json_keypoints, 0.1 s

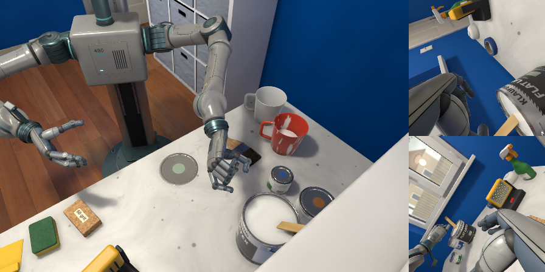R 585 -69 235, -4 100 0, 97 4 -25, 93, tips 15 -10 122, 21 103 119, 5 105 123, -13 105 120, -28 102 98. L 788 337 228, 69 63 -35, -65 76 8, 32, tips 15 -13 109, 15 -83 110, 7 -37 87, -9 -31 78, -18 -32 70. Camera 1125 161 815, -64 15 -75, 20 98 2
{"right": {"points": [589.3, -189.1, 234.4, 530.3, -71.2, 249.2, 639.6, -67.1, 220.5], "thumb": [14.7, -10.2, 122.1], "index": [21.3, 103.2, 119.1], "middle": [4.5, 105.0, 123.0], "ring": [-12.9, 105.4, 119.6], "little": [-28.4, 101.5, 98.4]}, "left": {"points": [705.1, 260.7, 269.6, 771.4, 356.1, 229.8, 805.0, 317.0, 225.7], "thumb": [14.8, -13.1, 109.0], "index": [14.9, -82.8, 110.5], "middle": [6.6, -36.7, 86.5], "ring": [-8.6, -31.3, 78.2], "little": [-18.2, -31.9, 70.0]}}

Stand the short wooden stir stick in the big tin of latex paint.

{"right": {"points": [589.3, -189.2, 234.4, 530.3, -71.2, 249.1, 639.6, -67.2, 220.4], "thumb": [14.9, -10.2, 122.1], "index": [20.7, 103.5, 119.3], "middle": [4.2, 104.7, 123.6], "ring": [-13.0, 105.4, 119.6]}, "left": {"points": [686.1, 242.7, 285.0, 752.1, 338.0, 244.8, 785.7, 299.0, 240.7], "thumb": [14.4, -12.1, 109.7], "index": [14.8, -83.0, 110.5], "middle": [6.6, -36.8, 86.5], "ring": [-9.1, -30.9, 77.3], "little": [-17.9, -32.7, 69.5]}}
